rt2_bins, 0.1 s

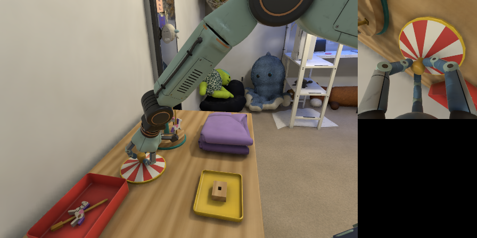R 689 -74 56, 44 -26 -86, 9 97 -24, 27, tips 0 -19 145, 19 10 144, -20 12 145. Base. Camera 380 436 464, 27 -86 -43, -96 -27 -7

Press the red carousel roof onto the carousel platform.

0 128 128 128 128 128 128 236 128 126 130 130 129 131 126 130 130 128 128 128
